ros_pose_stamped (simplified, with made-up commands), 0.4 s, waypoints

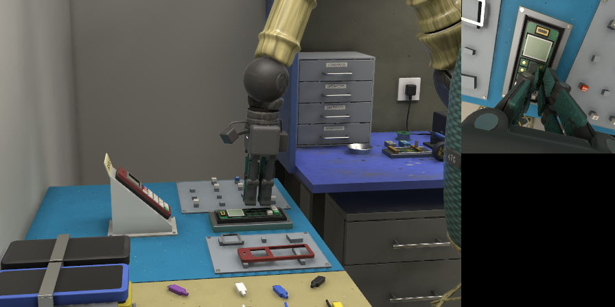R 568 -68 49, 6 0 -100, 3 -100 0, 11. Camera 753 1124 440, -11 -96 -25, -99 11 0
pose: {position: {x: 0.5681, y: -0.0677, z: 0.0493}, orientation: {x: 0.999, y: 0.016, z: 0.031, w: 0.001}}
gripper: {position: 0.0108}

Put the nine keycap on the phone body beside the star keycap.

pose: {position: {x: 0.5682, y: -0.0674, z: 0.0457}, orientation: {x: 0.999, y: 0.016, z: 0.030, w: 0.000}}
gripper: {position: 0.0060}
